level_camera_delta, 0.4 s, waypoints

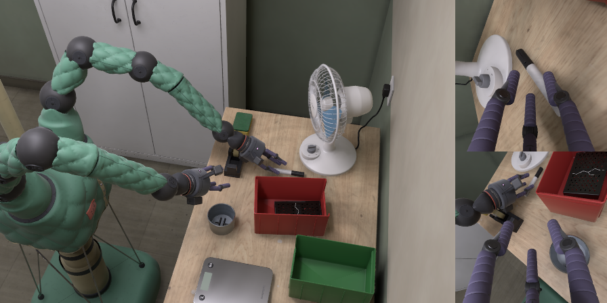R -53 1258 978, 60 58 55, 68 0 -74, 50. L 152 1429 1171, 81 56 -17, -46 41 -79, 36. Camera 1468, -2 75 66, 100 2 0

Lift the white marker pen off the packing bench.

R500500500500500500500 L508515498500500499464
